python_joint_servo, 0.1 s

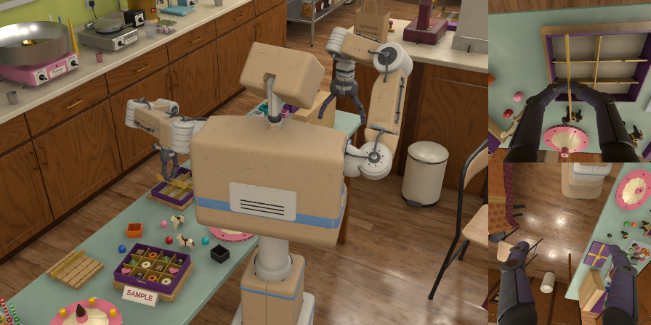R joints 138 7 -113 82 -84 49 68, 386 -140 442, 0 0 -100, 0 100 0, 126, tips 0 -74 146, 0 74 147. L joints 79 61 -101 72 -73 1 -92, 357 522 96, -6 1 -100, 97 -24 -6, 0, tips 0 6 146, 0 -8 146. Torso joints 645. Base. Camera -1256 -324 1298, 80 26 -54, 30 -95 -3
right.servo_j([2.408, 0.126, -1.964, 1.433, -1.465, 0.849, 1.183])
right.gripper.move(0.126)
right.move_thumb(0.000, -0.074, 0.146)
right.move_index(0.000, 0.074, 0.147)
left.servo_j([1.386, 1.067, -1.758, 1.251, -1.266, 0.020, -1.614])
left.gripper.move(0.000)
left.move_thumb(0.000, 0.006, 0.146)
left.move_index(0.000, -0.008, 0.146)
torso.move(0.645)
base.move(0.000, 0.000, 0.000)

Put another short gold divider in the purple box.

right.servo_j([2.409, 0.126, -1.961, 1.436, -1.465, 0.849, 1.186])
left.servo_j([1.340, 1.022, -1.769, 1.184, -1.214, 0.025, -1.639])
left.move_thumb(0.000, -0.004, 0.141)
left.move_index(0.000, 0.007, 0.139)
